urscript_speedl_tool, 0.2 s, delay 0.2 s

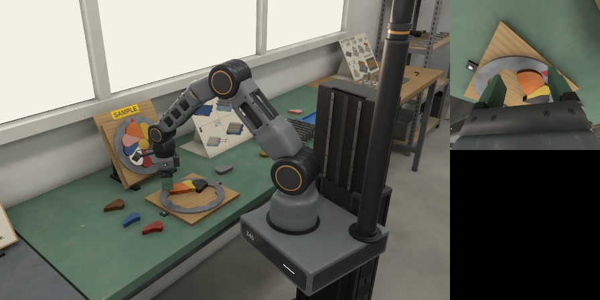R -215 692 1217, 1 100 0, -14 0 99, 77. Base. Camera 755, -1 43 90, 100 2 0

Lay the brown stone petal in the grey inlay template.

speedl(in_tool([0.205, -0.130, -0.002, 0.00, -0.02, 1.23]), a=5)
rq_move(11)
set_base([0.000, 0.000, 0.00])
